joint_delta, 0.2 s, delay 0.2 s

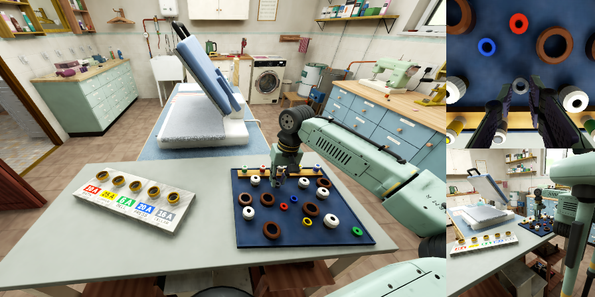R joints 82 102 -80 108 104 -95 28, 644 -204 56, 0 0 -100, 0 100 0, 24. Torso joints 580. Base. Camera 243 -1 504, 80 -1 -60, -1 -100 0

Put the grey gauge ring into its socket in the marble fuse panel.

R458553549554572493613494 T498 B500500500
